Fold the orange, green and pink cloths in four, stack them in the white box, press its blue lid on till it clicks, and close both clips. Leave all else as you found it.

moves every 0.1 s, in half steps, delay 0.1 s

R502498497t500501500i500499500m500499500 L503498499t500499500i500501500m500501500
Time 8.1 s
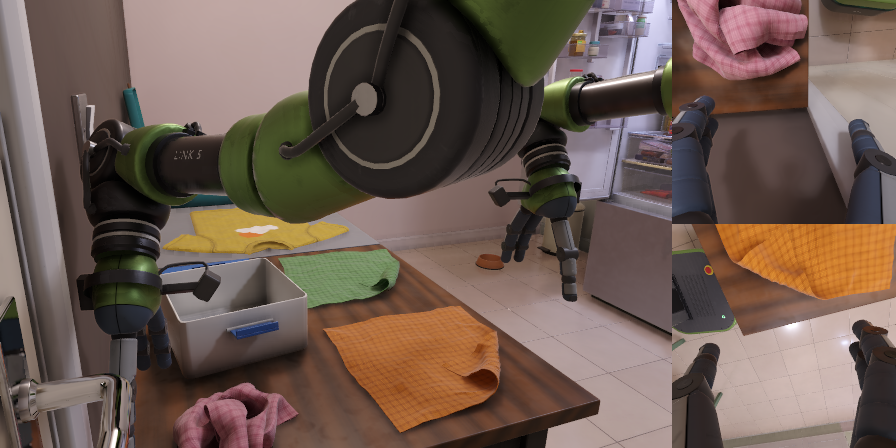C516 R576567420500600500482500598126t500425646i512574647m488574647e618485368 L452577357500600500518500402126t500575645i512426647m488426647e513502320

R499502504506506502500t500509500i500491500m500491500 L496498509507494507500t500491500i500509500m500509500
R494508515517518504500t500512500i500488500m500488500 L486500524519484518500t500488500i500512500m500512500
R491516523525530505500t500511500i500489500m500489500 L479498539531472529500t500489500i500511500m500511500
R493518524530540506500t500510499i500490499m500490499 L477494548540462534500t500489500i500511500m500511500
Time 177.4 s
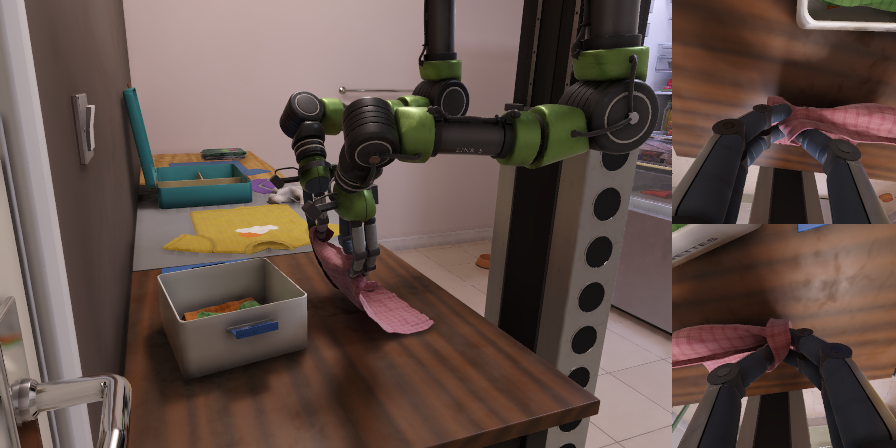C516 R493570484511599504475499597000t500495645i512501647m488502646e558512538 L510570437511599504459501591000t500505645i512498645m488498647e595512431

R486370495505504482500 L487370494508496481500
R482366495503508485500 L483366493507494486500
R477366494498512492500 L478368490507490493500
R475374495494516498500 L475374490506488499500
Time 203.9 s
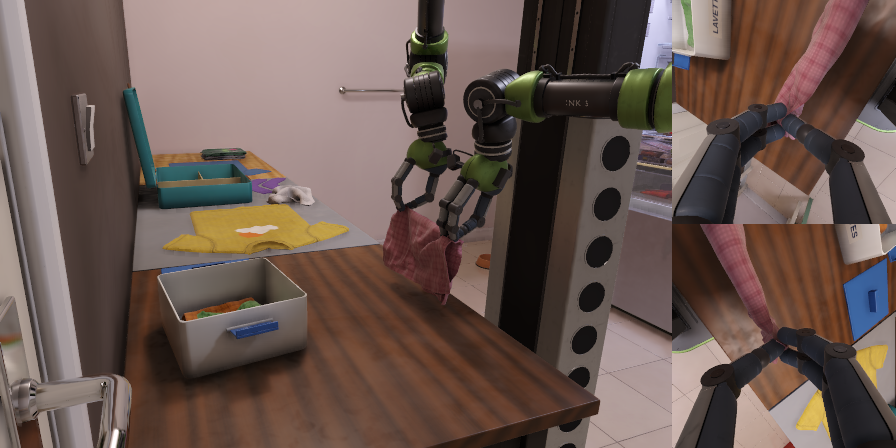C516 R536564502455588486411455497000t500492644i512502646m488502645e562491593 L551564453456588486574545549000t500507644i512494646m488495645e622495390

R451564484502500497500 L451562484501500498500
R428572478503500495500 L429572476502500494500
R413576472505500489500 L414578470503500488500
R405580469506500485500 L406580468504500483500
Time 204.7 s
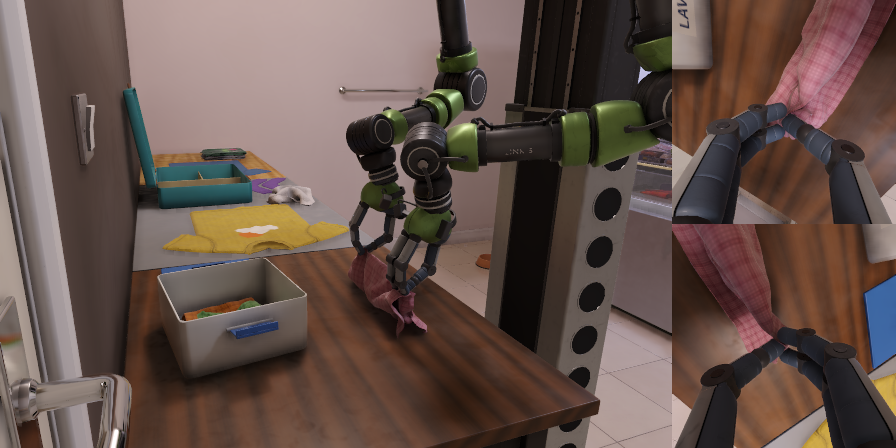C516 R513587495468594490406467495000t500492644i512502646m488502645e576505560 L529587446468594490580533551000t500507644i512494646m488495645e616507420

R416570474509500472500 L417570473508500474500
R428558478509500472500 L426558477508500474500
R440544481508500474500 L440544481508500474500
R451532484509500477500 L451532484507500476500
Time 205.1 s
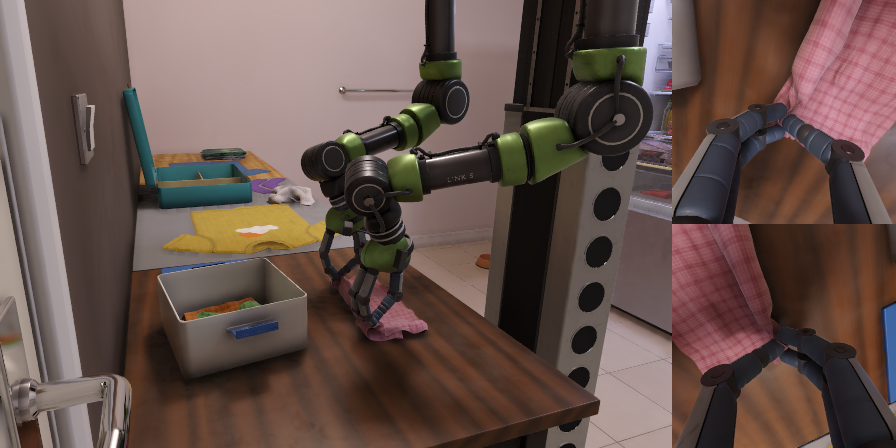C516 R499599491484599495401484494000t500492644i512502646m488502645e557512539 L514599441484599495584516552000t500507644i512494646m488495645e589512429

R468518490507500483500 L468518490505500482500
R485508494
L496502499
hold
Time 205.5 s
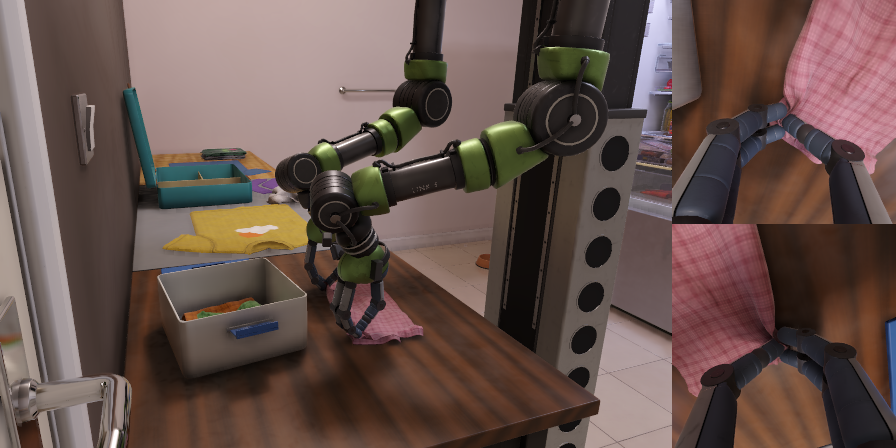C516 R495602489492600498401492494000t500492644i512502646m488502645e549512533 L510602440492600497585508552000t500507644i512494646m488495645e580512429

hold
R500500500
hold
Rt500523487i500482490m500484491 Lt500477486i500519490m500516492
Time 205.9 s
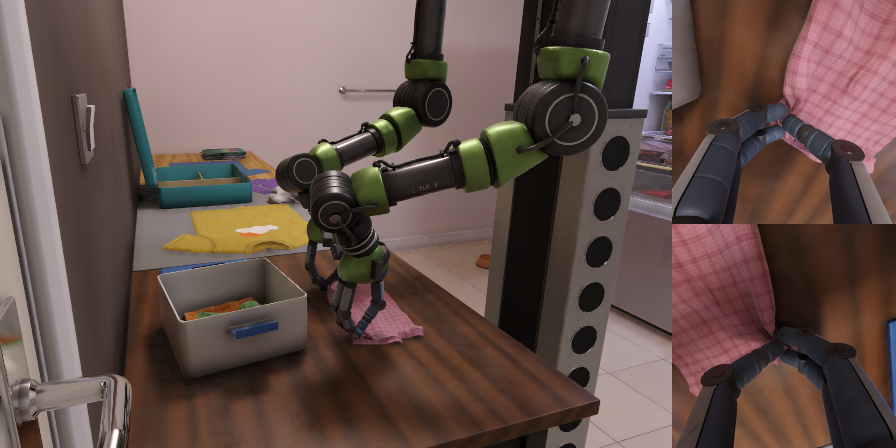C516 R495602489492600498401492494000t500492644i512502646m488502645e549512533 L510602440492600497585508552000t500507644i512494646m488495645e580512429

R502496501t500508494i500497496m500498496 L502496501t500492494i500505496m500503497
R502494501t500489500i500516500m500516500 L503494499t500512500i500487500m500486501
R502490501t500480502i500519501m500523502 L503490499t500521502i500479501m500479502
R502488501t500477503i500525502m500526502 L503488499t500524502i500478501m500477502
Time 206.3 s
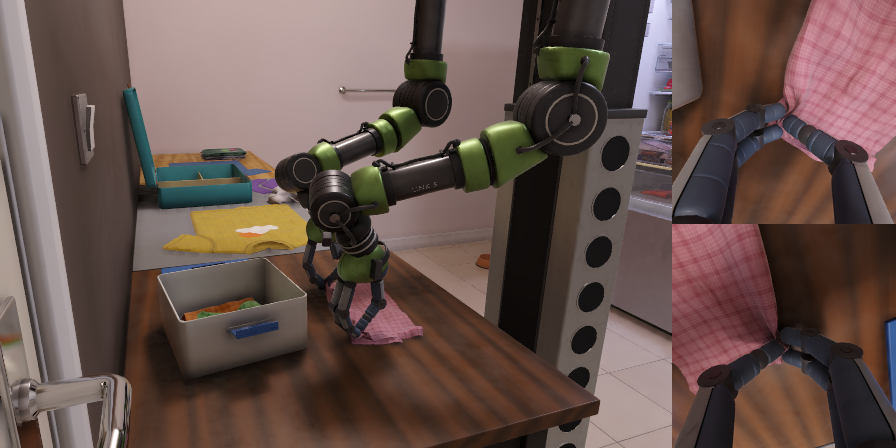C516 R495601489492600498401492494012t500484644i512513645m488513645e549512533 L510601440492600497585508552013t500515644i512485646m488485646e580512429

R502484501t500487502i500515501m500515501 L502484501t500514501i500487501m500487501
R503478499t500496500i500507500m500506500 L502476501t500504500i500495500m500495500
R503468499498502503500 L502458501
R503460507497502508500 L503446507500492500500m500501500
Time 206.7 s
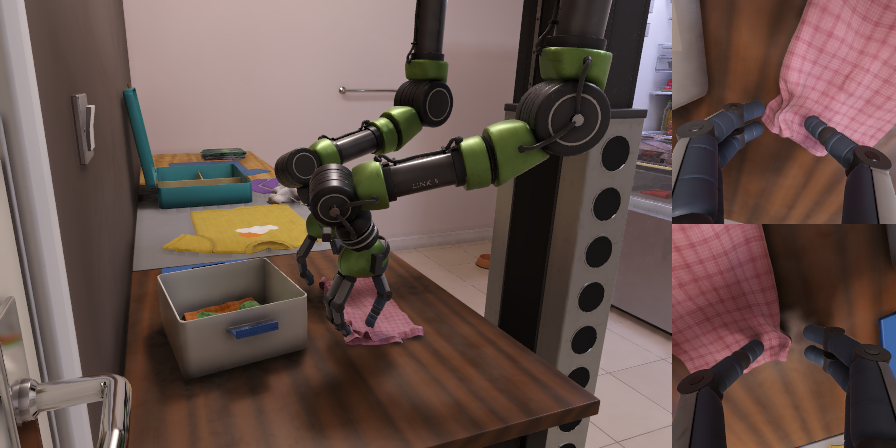C516 R495598489491600498401491494039t500471645i512527646m488527646e550512534 L510597440492600497585508552039t500528645i512473646m488472647e581512429

R502452518498502511500 L505444518501474498500
R500450536497502515500 L506454531504454498500
R497450554498500518500 L506470541504438498500
R496456570498500521500 L507486546504432498500
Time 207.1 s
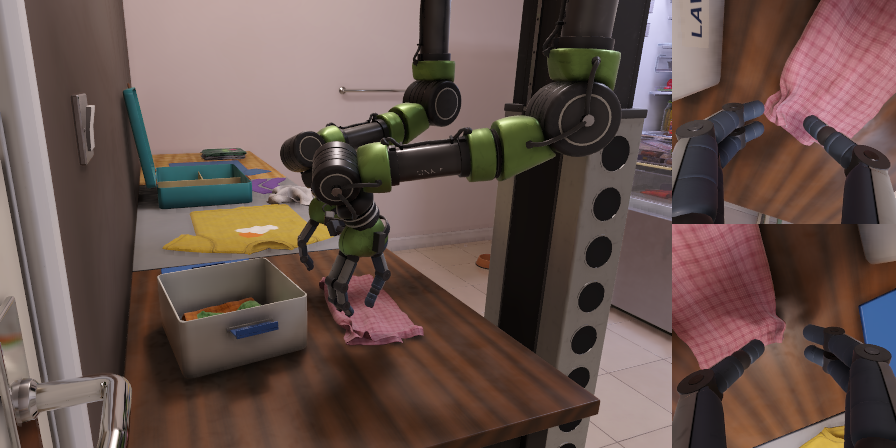C516 R494590494484599496401484495038t500472645i512527646m488527646e558512538 L511590444493600497572507569038t500528645i512473646m488473647e585512429

R493462585500500522500 L508494549505428496500
R493468596501500520500 L508496549507426497500
R492472601502500518500 L508498549507426497500
R492474601504498515500 L508498549506426499500
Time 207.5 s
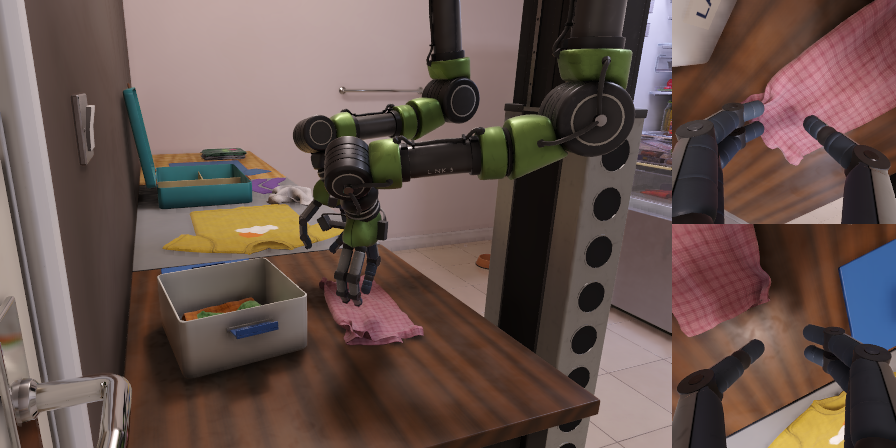C516 R493584508474596495404474495038t500472645i512527646m488527646e569510541 L511589451496600497539504592038t500528645i512473646m488473647e590512429

R493474596505498511500 L509498547504426498500
R493476589504498508500 L509498547504428498500
R492480579504498505500 L509498547507428497500
R494484566504498501500 L506498545506432499500
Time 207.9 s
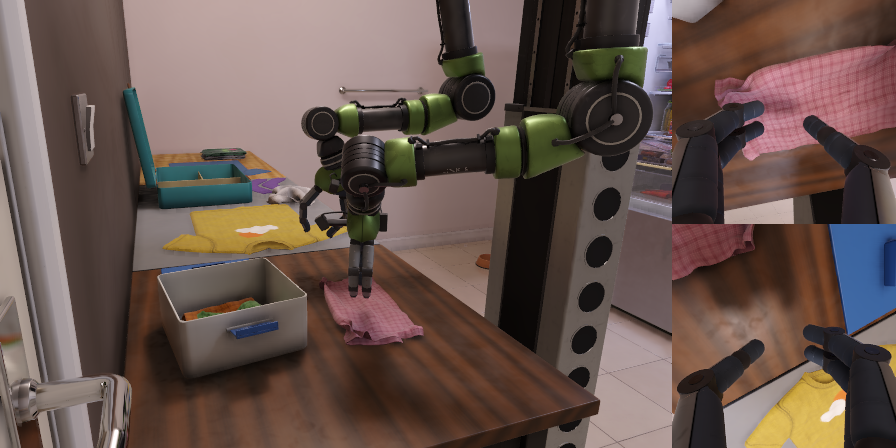C516 R491581523469595496405469493038t500472645i512527646m488527646e576509538 L513589459499600498499502600038t500528645i512473646m488473647e595512427

R496486553 L505498539506440499500
R497490539503500495500 L504498529503454499500
L505498518
R500496510
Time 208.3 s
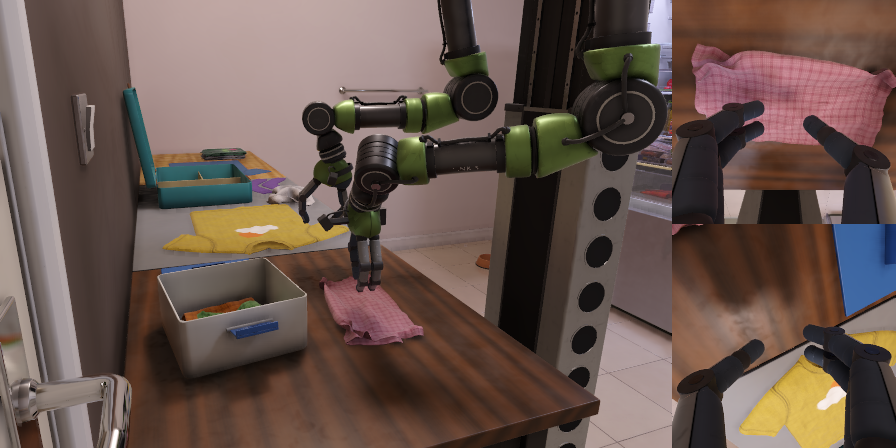C516 R490579530470595497405470492038t500472645i512527646m488527646e575509535 L513589465500600500471500596038t500528645i512473646m488473647e599511425

L503500502502496501500
hold
hold
L503520499500504500500
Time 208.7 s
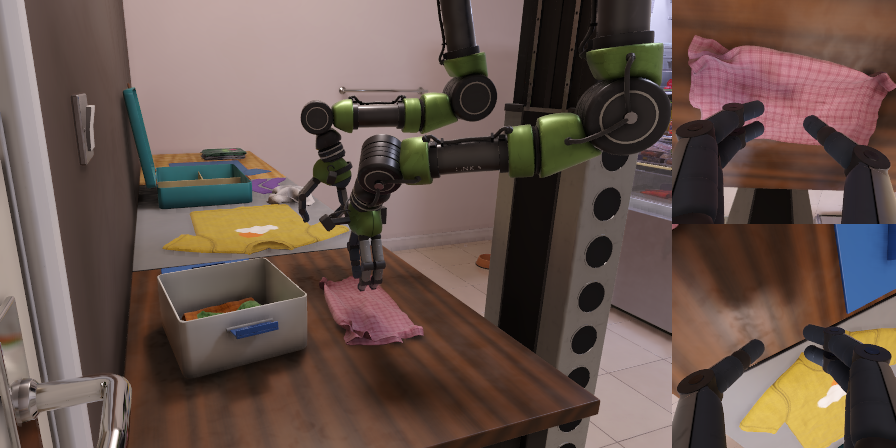C516 R490579531471596498405471492038t500472645i512527646m488527646e575509535 L514589465500600500469500595038t500528645i512473646m488473647e599511425

L503540499500508500500t500497499i500503499m500503499
L503560499500510500500t500500501i500500501m500501500
L503568499500508500500t500497500i500502500m500502500
L503562499t500500501i500500501m500500501
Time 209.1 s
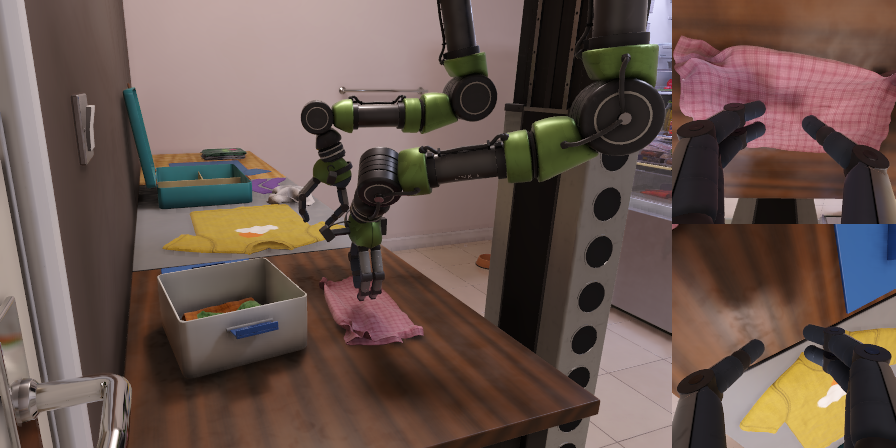C516 R490579531471596498405471492038t500472645i512527646m488527646e575509535 L514597465500600500474500596036t500527646i512473647m488474646e596511426

L503548499
L503530499t500501500m500499500
hold
hold
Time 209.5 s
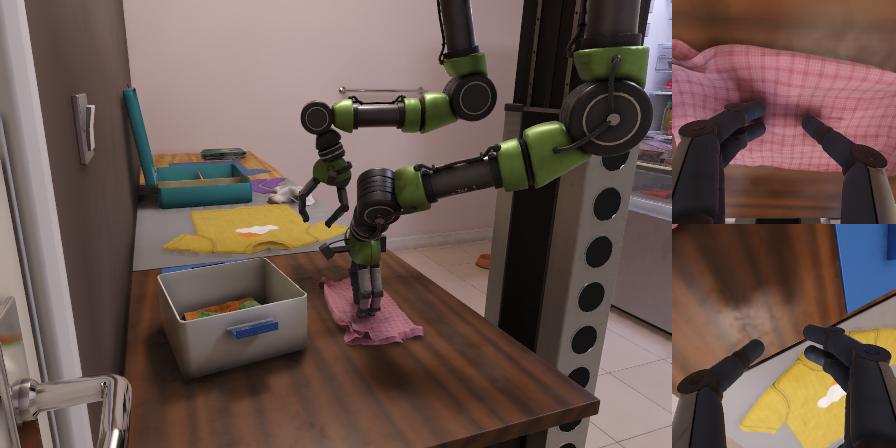C516 R490579531471596498405471492038t500472645i512527646m488527646e575509535 L514602465500600500474500597035t500527646i512474647m488474646e594512426

hold
Lt500501500
hold
Lt500495500i500505500m500504500
hold
Lm500504500
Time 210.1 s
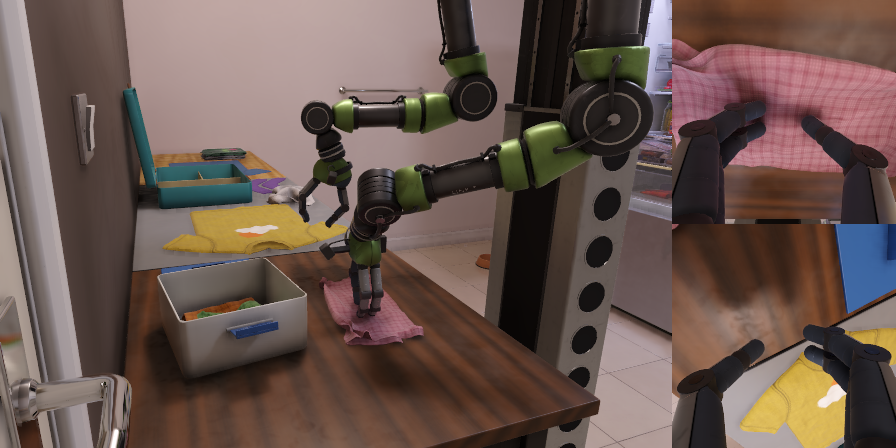C516 R491579531471596498405471492038t500472645i512527646m488527646e575509535 L514602465500600500474500597032t500525645i512475646m488476646e594512426

Lt500495500i500505500m500504500
Lm500504500
Lt500496500i500504500m500504500
Lt500496500i500504500m500504500
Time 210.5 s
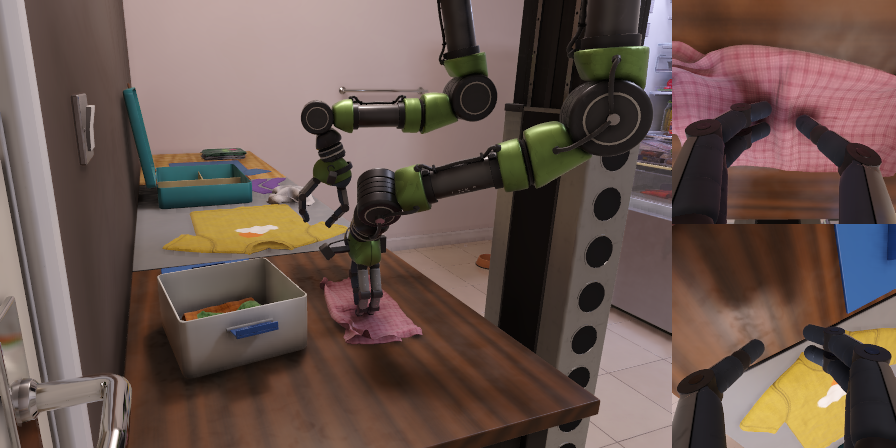C516 R490579531471596498405471492038t500472645i512527646m488527646e575509535 L514602465500600500474500597022t500520645i512480646m488481646e594512426

Lt500496500i500504500m500504500
Lt500496501i500504501
Lt500496501i500504501m500504501
Lt500496501i500504501
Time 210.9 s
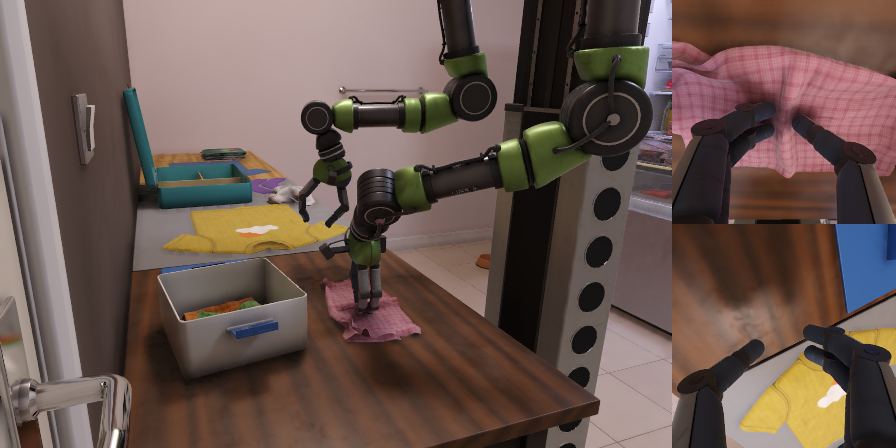C516 R490579531471596498405471492038t500472645i512527646m488527646e575509535 L514602465499600500474499597014t500515646i512485647m488484646e594512426

Lt500495500i500505500m500504500
Lt500494500i500505500m500505500
Lt500494500i500506500m500505500
Lt500500499m500505500
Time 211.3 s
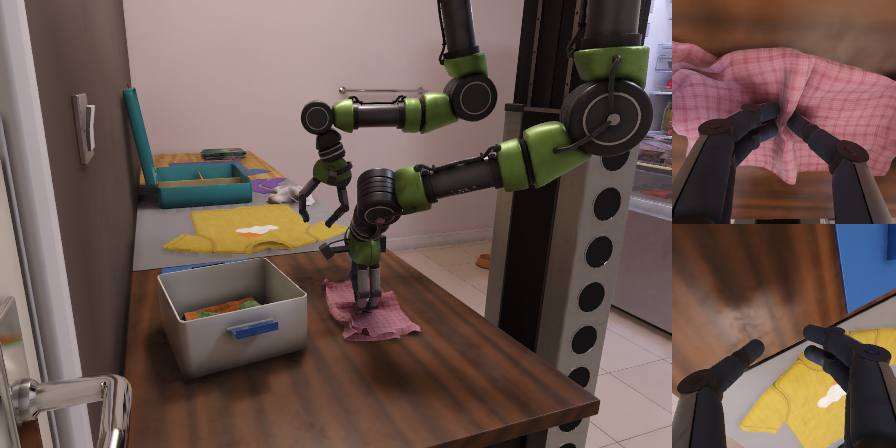C516 R491579531471596498405471492038t500472645i512527646m488527646e575509535 L514602465499600500474499597006t500511646i512488647m488489647e594512426

Li500501499m500505500
R500500500 Lt500500499m500506500
Lm500506500
Lt500500501m500502500
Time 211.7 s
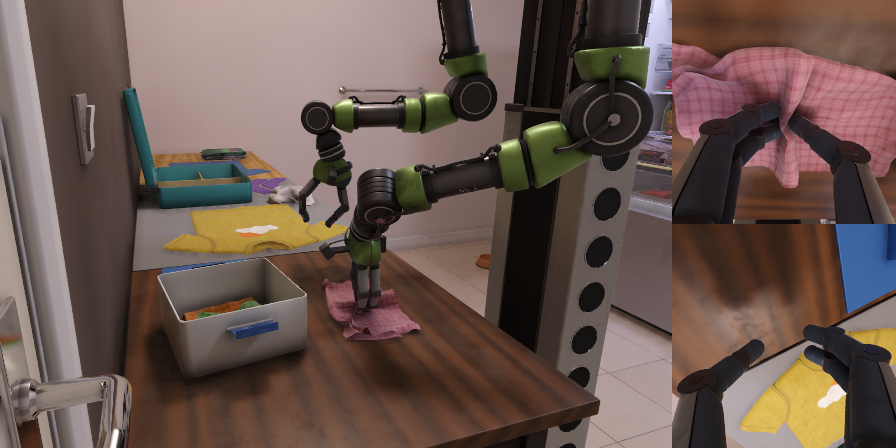C516 R490579531471596498405471492038t500472645i512527646m488527646e575509535 L514602465500600500474500597004t500512645i512489646m488494647e594512426

Lt500490496i500508498m500507497
Lt500480489i500516493m500515492
Lt500473483i500522489m500521488
L504494498506500502500t500474484
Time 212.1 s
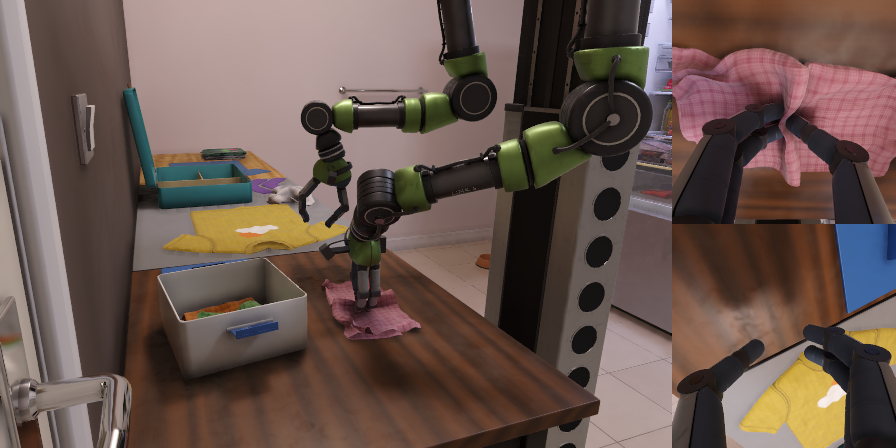C516 R490579531471596498405471492038t500472645i512527646m488527646e575509535 L514603465500600500474500597000t500510644i512492645m488495646e594512427

L504472498518500505500
L502446497530500509500
L502426497541500511500
L503412495545500511500
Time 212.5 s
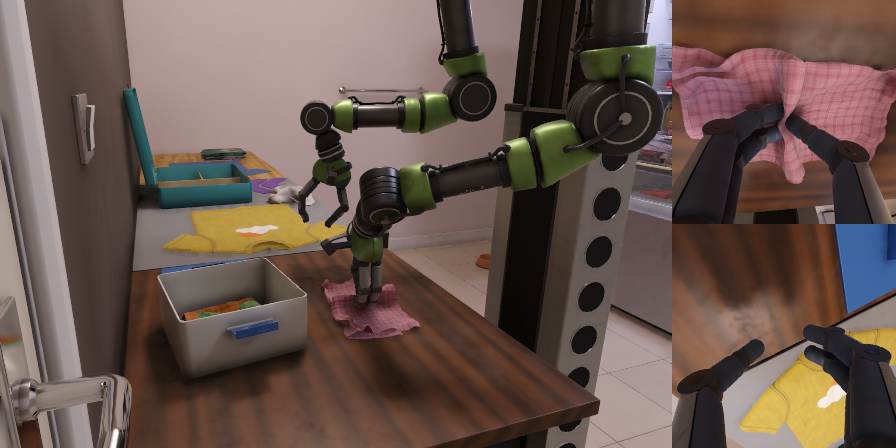C516 R490579531471596498405471492038t500472645i512527646m488527646e575509535 L514596465496599514475486596000t500510644i512492645m488495646e599511427

L503400495547500513500
L501382496541500511500
L499364497532500510500
L498348499520500506500
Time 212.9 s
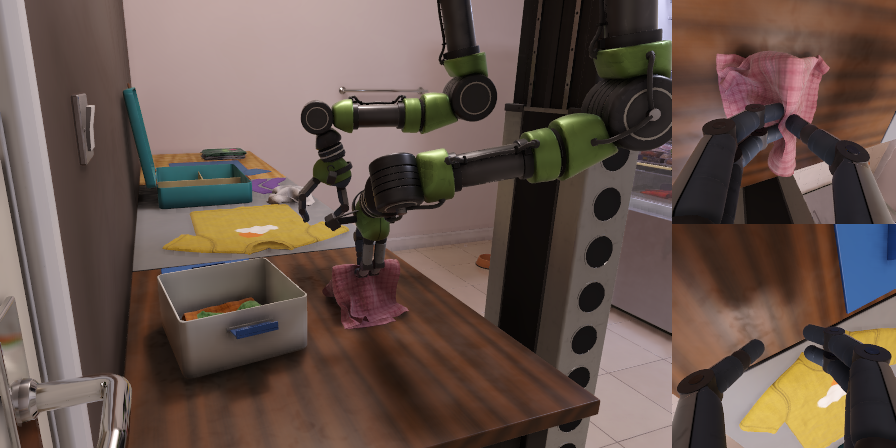C516 R490579531471596498405471492038t500472645i512527646m488527646e575509535 L514578464490593536476462590000t500510644i512493645m488495646e606510429

L493340503
L471350507504498501500
L435374514503496499500
L400408519501492498500
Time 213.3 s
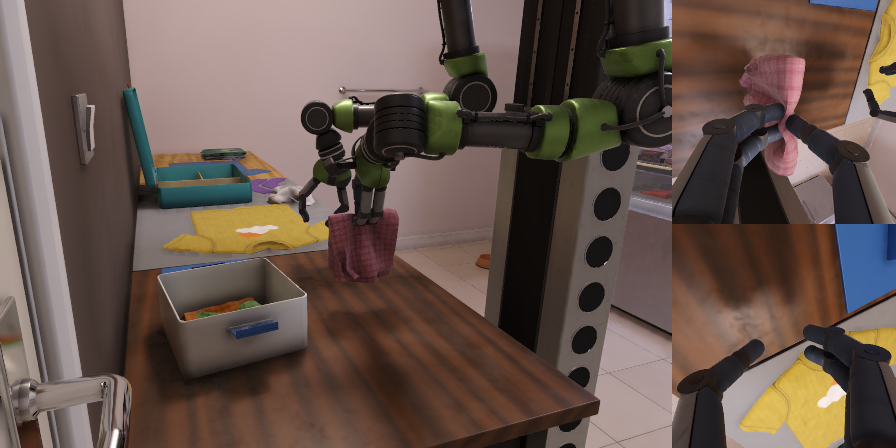C516 R491579531471596498405471492038t500472645i512527646m488527646e575509535 L510554465488591540476458587000t500510644i512493645m488495646e606510430

L374446526501490498500
L357474529500488500500
L351488532500486500500
L351492532500486500500
